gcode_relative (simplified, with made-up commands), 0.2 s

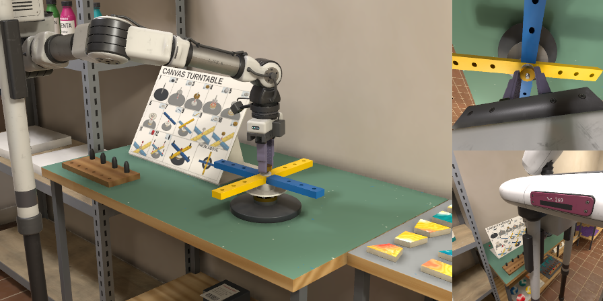R 571 -502 115, 1 -2 -100, 94 35 0, 28. Base. Camera -508 -1526 603, 65 70 -29, 73 -68 -2

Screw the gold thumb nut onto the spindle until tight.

G91 G1 X-0.1 Y-0.1 Z0.9 A0.2 B0.0 C-24.7 S16.3
